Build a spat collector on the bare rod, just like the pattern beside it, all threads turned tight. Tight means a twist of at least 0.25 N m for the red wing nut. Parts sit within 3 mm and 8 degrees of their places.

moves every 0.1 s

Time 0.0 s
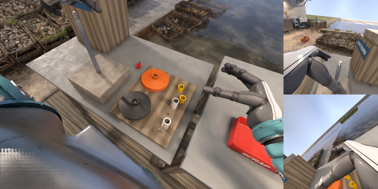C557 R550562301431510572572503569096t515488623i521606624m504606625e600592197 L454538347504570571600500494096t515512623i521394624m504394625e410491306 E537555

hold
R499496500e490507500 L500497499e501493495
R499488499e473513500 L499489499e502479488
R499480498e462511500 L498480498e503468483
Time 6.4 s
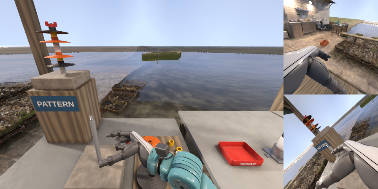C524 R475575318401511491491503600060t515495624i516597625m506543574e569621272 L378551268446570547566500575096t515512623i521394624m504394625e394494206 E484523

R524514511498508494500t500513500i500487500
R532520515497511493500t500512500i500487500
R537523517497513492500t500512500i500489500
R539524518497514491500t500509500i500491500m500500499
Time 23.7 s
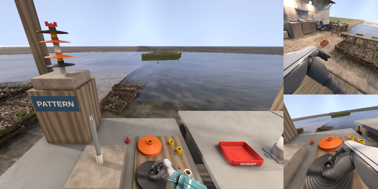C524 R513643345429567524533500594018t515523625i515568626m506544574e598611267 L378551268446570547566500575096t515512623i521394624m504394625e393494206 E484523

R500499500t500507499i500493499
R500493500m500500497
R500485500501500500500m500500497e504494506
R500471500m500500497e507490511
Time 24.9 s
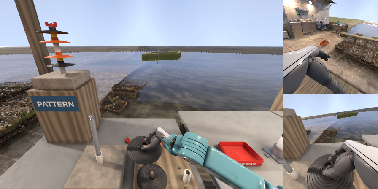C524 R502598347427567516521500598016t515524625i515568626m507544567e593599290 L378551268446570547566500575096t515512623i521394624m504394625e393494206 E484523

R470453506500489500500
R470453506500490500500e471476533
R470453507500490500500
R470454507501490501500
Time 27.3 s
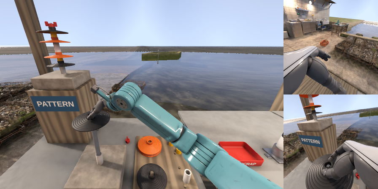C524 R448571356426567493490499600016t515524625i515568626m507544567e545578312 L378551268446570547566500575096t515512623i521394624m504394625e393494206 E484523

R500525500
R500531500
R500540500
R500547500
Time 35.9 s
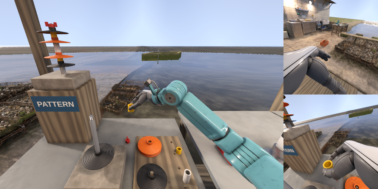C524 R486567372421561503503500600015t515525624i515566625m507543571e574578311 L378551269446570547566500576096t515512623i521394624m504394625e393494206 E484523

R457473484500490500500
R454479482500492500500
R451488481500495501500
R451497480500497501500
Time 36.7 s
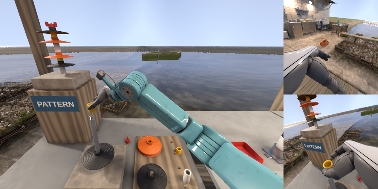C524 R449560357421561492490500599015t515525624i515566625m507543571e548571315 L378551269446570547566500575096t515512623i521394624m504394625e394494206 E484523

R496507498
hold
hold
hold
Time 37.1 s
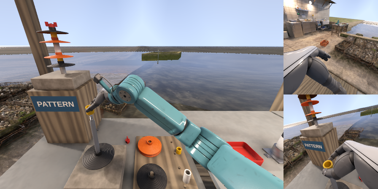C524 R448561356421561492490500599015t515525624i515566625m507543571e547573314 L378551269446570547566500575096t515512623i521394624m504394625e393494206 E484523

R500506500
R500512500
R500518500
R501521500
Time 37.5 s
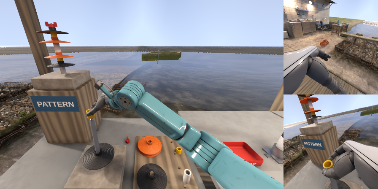C524 R448567356421561492490500599015t515525624i515566625m507543571e548576313 L378551269446570547566500575096t515512623i521394624m504394625e393494206 E484523

R501522500
R500523500
R500529500
R500537501e507518494
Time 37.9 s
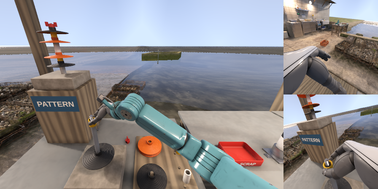C524 R448579356421561492490500599015t515525624i515566625m507543571e549582311 L378551269446570547566500575096t515512623i521394624m504394625e394494206 E484523

R500545500e508521492
R500550500e507523489
R500552500
R500551500
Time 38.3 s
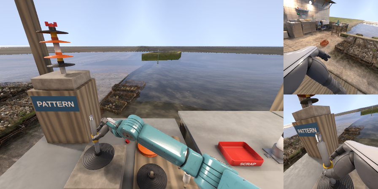C524 R448600356421561492490500599015t515525624i515566625m507543571e552591307 L378551268446570547566500575096t515512623i521394624m504394625e393494206 E484523

R500545500
R500535500
R500523500
R500514500
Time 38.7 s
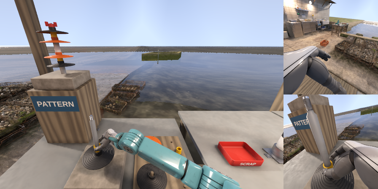C524 R448613356421561492490500599015t515525624i515566625m507543571e553598302 L378551268446570547566500575096t515512623i521394624m504394625e393494206 E484523

R500506500
R500502500
hold
hold
R501499500t501501500i500499500
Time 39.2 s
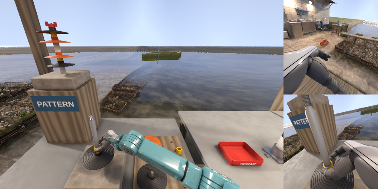C524 R448614356421561492490500599015t515525624i515566625m507543571e552599302 L378551268446570547566500575096t515512623i521394624m504394625e393494206 E484523

R502499500t499500500i500500501
R507497501t500499500i500501500
R514494502t500498500i500501500
R526491505500503500500t500497500i500502499e523497503
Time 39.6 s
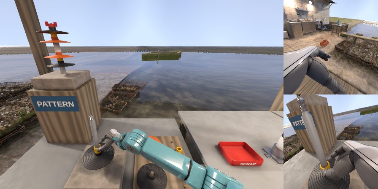C524 R453612357421561492490500600017t515523624i515567625m507543571e555599302 L378551268446570547566500575096t515512623i521394624m504394625e394494206 E484523

R537491508500506500500t500494500i500508500m500500501
R543496511500511499500t500489500i500513500m500500502
R543503514500515500500i500512500
R540508516500517500500i500507500m500500502
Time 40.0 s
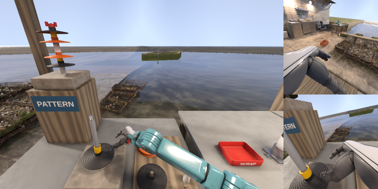C524 R471612363421561507508500600033t515513624i515580625m507543573e567601300 L378551268446570547566500575096t515512623i521394624m504394625e393494206 E484523

R538510516500518500500
R537510515500518500500e512510488
R537510516500519500500e510508489
R536510516500519500500e507508490
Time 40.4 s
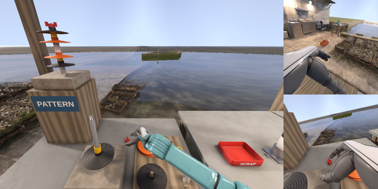C524 R487616370426561528535500594035t515512624i515581625m507543574e573605294 L378551269446570547566500575096t515512623i521394624m504394625e393494206 E484523

R536511516500518500500
R536511516500518500500
R536511516500518499500
R538515517500517499500
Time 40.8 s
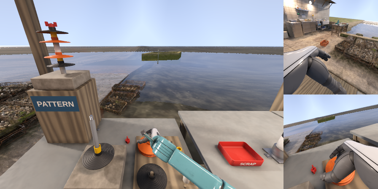C524 R503621378436561546558500581035t515512624i515581625m507543574e574608290 L378551268446570547566500575096t515512623i521394624m504394625e393494206 E484523

R539520518500516500500e506504494
R536525517500511500500e508502494
R531527515500506500500e508502494
R522522510500503500500e506501495
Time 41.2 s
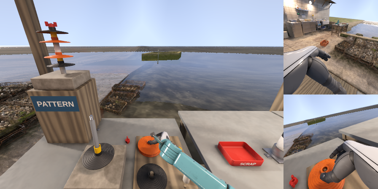C524 R518632385443561554569501572035t515512624i515581625m507543574e577610287 L378551268446570547566500575096t515512623i521394624m504394625e393494206 E484523

R513515505e504501497
R506507502
hold
hold
hold
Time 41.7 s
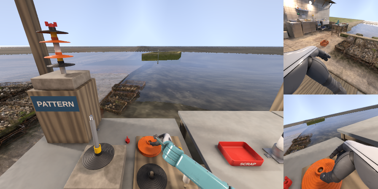C524 R521634386443561555570500572035t515512624i515581625m507543574e578610286 L378551268446570547566500575096t515512623i521394624m504394625e393494206 E484523

R496504503
R492509507
R488515511
R486517513501500500500
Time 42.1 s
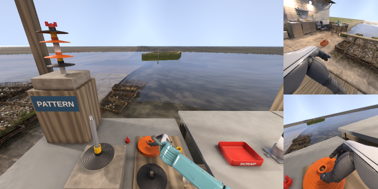C524 R518638388443561555570500572035t515512624i515581625m507543574e574610288 L378551268446570547566500575096t515512623i521394624m504394625e393494206 E484523

R487516512
R490512509
R495506504
hold
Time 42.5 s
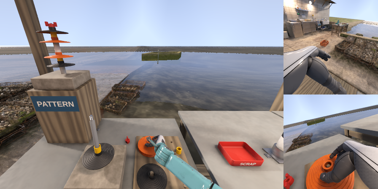C524 R514643392443561555570500572035t515512624i515581625m507543574e567610290 L378551268446570547566500575096t515512623i521394624m504394625e394494206 E484523

hold
R500500500
Rt500504500i500497500
Rt500509500i500492500
Rt500513500i500488500
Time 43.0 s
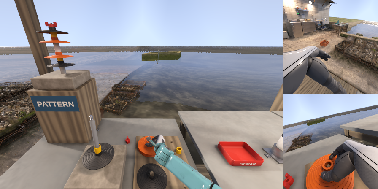C524 R514643392443561555570500572027t515517624i515576625m507543574e567611290 L378551268446570547566500575096t515512623i521394624m504394625e393494206 E484523

Rt500511500i500488500
Rt500510500i500488500
Rt500496500i500498500
Rt500501499i500497499m500500499
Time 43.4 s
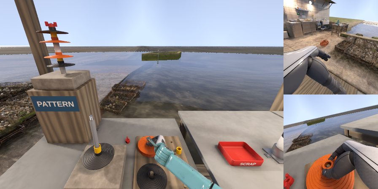C524 R513643392443561555570500572018t515522625i515568626m507543574e567610290 L378551268446570547566500575096t515512623i521394624m504394625e393494206 E484523

Rt501504499i501496499m500500497
R500499500t501508499i501495499
R500494500m500500497
R500486500t500506499m500500497
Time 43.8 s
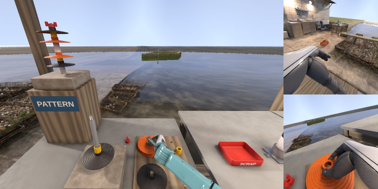C524 R513641392443561555570500572016t515524624i516568626m507543571e567610290 L378551268446570547566500575096t515512623i521394624m504394625e393494206 E484523

R500472501t500505499m500500497e509493506
R500460500m500500497e511490509
R498453499500499500500e510489510
R495450497500497500500e508487511
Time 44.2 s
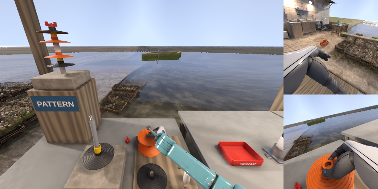C524 R513624392443561555569500572016t515524624i516568626m507544567e571607293 L378551268446570547566500575096t515512623i521394624m504394625e393494206 E484523

R489449494500493500500e507486512
R484450492500490500500e505485513
R478454489500488500500e503485513
R475457487500486500500
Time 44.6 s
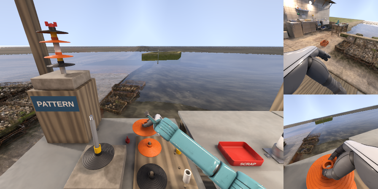C524 R505603387435561546557499582016t515524624i516568626m507543567e573601298 L378551268446570547566500575096t515512623i521394624m504394625e393494206 E484523

R473458485500484500500
R472458485499484500500
R472458486499484500500
R471459486500484500500e493478516
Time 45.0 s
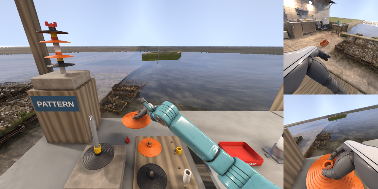C524 R492585381426561529536500593016t515524624i516568626m507543567e571593304 L378551268446570547566500575096t515512623i521394624m504394625e394494206 E484523

R472459486500484501500
R472459486500484501500
R471458485500484500500
R469460484500484500500
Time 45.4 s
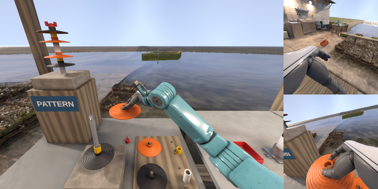C524 R480568373422561511513500599016t515524624i516568626m507543567e566583311 L378551268446570547566500575096t515512623i521394624m504394625e394494206 E484523

R466467482500486500500
R462475480500489500500
R457486477500493500500
R455496475500497501500e471494500
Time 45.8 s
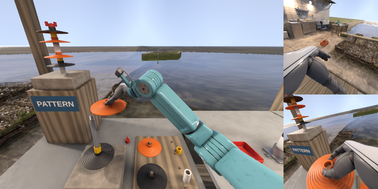C524 R462559364421561499499500600016t515524624i516568626m507543567e554576314 L378551268446570547566500575096t515512623i521394624m504394625e394494206 E484523

R457502476500499501500
R463504479
R476508486
R488510493t502505499m500501499
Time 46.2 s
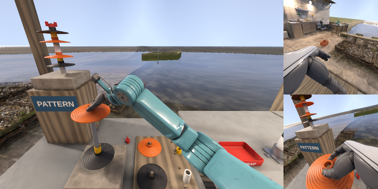C524 R449561356421561499499500600016t515524624i516568626m507544567e544576313 L378551268446570547566500575096t515512623i521394624m504394625e394494206 E484523

hold
hold
R500500500
hold
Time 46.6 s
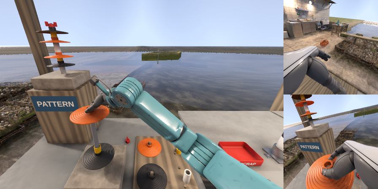C524 R448562356421561499499500600017t516524624i516568626m507544566e543577312 L378551268446570547566500575096t515512623i521394624m504394625e394494206 E484523

hold
R500500500500500498500
R500500499501500496500
R499506499501500496500
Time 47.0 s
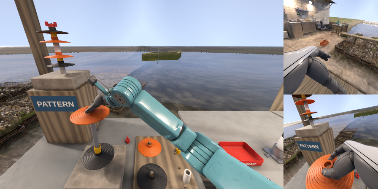C524 R448563356423563499499499600017t516524624i516568626m507544566e543576313 L378551268446570547566500575096t515512623i521394624m504394625e394494206 E484523

R499514500501500497500
R500520500500500498500
R500522500
R500523500
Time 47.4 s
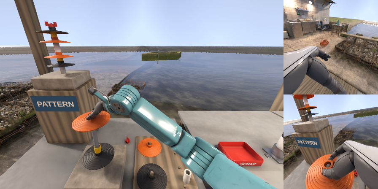C524 R448571356424565500499499600017t516524624i516568626m507544566e544579311 L378551268446570547566500575096t515512623i521394624m504394625e393494206 E484523

R500526500e507514496
R500535500e509518494
R500544500t499505499e509523490
R500550500e508525487
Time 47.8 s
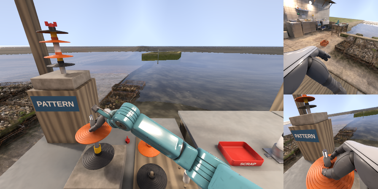C524 R448588356424565499499499600017t515524624i516568626m507544566e547587308 L378551268446570547566500575096t515512623i521394624m504394625e393494206 E484523

R500552500e508525486
R501546500e506521488
R501537500e504516490
R500525500e502510493
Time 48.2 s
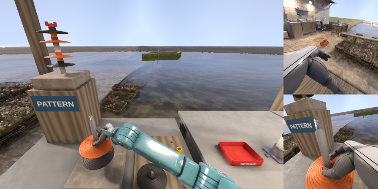C524 R448606356424565499499499600017t515524624i516568626m507544566e549596303 L378551268446570547566500575096t515512623i521394624m504394625e393494206 E484523

R500515500
R500507500
hold
hold
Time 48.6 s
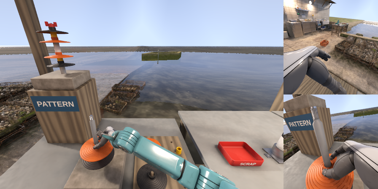C524 R448609356424565500499499600017t515524624i516568626m507544566e550598302 L378551268446570547566500575096t515512623i521394624m504394625e393494206 E484523

hold
R500499500t501503500i500497500
R502498500t501500500i500499500
R507496500t500499500i500501500
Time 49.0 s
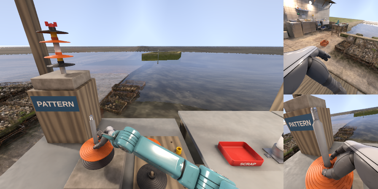C524 R449608356424565499499499600018t515523624i515569626m507544566e550598302 L378551268446570547566500575096t515512623i521394624m504394625e394494206 E484523

R514494500t499498500i500502500
R527491499500502500500t499498500i500502500
R539491497500503500500t500495500i500506500m500500502
R548497494500506500500t500491500i500510500m500499505e541507493
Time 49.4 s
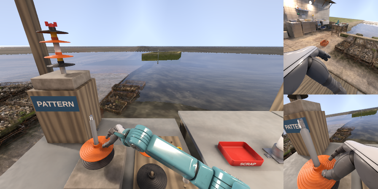C524 R462605355424565502502499600024t515520624i515573626m507544567e559599302 L378551268446570547566500575096t515512623i521394624m504394625e393494206 E484523

R552504491500510499500m500500505e542509488
R553508489499512499500m500500505
R552511488499513500500
R552512488499513499500t501500500
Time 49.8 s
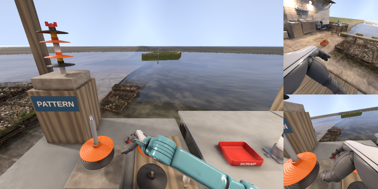C524 R485609351426566515520499598033t514513624i515580626m507544573e577604294 L378551268446570547566500575096t515512623i521394624m504394625e393494206 E484523

R552512488499513499500m499500501e539505477
R553512488500513499500e540501476
R553512488500513499500e539499473
R552512488499513499500e537496472
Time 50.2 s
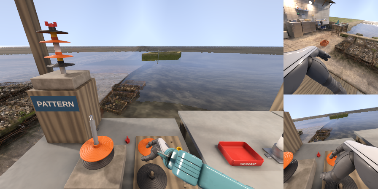C524 R508613346431567529538499592033t515514624i515580626m506544574e593605283 L378551268446570547566500575096t515512623i521394624m504394625e393494206 E484523

R552512488499513500500e537492472
R552512489500513499500e536488472
R552512489500513499500e535484472
R551511488499513499500e533479473
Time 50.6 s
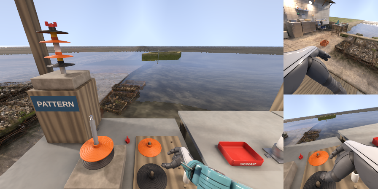C524 R530618341438567541555500583033t515514624i515580626m506544574e609600271 L378551268446570547566500575096t515512623i521394624m504394625e393494206 E484523

R551512488499513499500e532475474
R550515489500512499500e530471476
R549520490500510499500e527468479
R543525491500507500500e522469483
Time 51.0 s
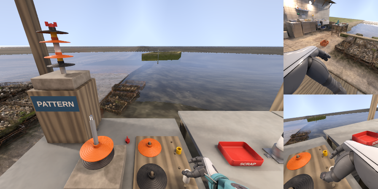C524 R552626337446568550568499574033t515514624i515580626m506544574e622587261 L378551268446570547566500575096t515512623i521394624m504394625e393494206 E484523

R535527492500504500500
R524523495
R515515497
R507508499
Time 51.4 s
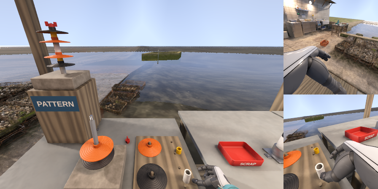C524 R561634335447568551569500572033t515514624i515580626m506544574e627579256 L378551268446570547566500575096t515512623i521394624m504394625e393494206 E484523

hold
hold
hold
R496504503
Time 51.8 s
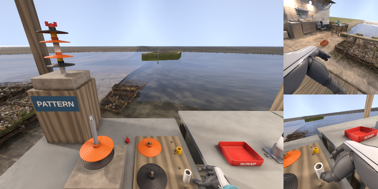C524 R561634335447568551569499572033t515514624i515580626m506544574e627579256 L378551268446570547566500575096t515512623i521394624m504394625e393494206 E484523

R493509507499501500500
R489515510
R486518513
R487516512
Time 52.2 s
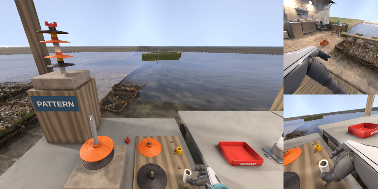C524 R556641340448568551570500571033t515514624i515580626m506544574e622591256 L378551268446570547566500575096t515512623i521394624m504394625e394494206 E484523

R490511509
R495506504
hold
hold
hold
